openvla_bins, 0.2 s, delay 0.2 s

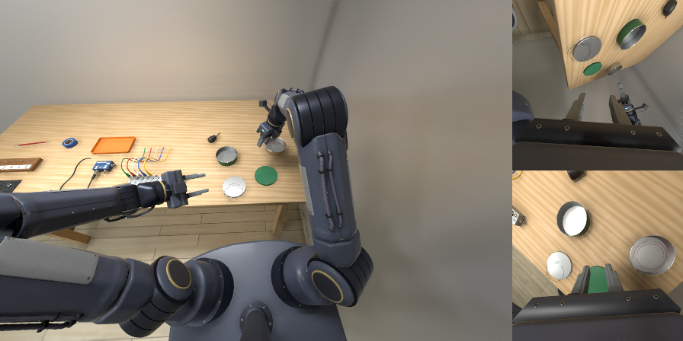R 28 -126 774, -34 50 80, 69 -45 57, 28. L -186 45 605, 68 -14 72, -22 -98 2, 43. Camera 717, 0 -57 -82

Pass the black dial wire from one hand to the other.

121 130 115 122 120 130 65 139 137 143 122 107 148 57
